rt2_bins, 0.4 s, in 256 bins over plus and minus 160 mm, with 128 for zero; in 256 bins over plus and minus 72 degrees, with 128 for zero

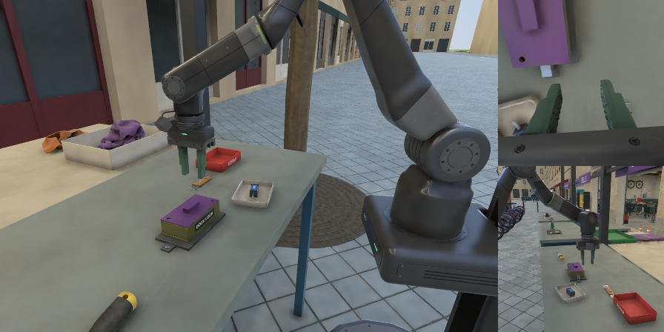R 624 -12 105, 1 0 -100, 96 -26 1, 40. Base. Camera 364 643 404, 16 -91 -38, -99 -17 0

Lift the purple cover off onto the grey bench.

0 111 189 136 128 128 128 163 128 128 128
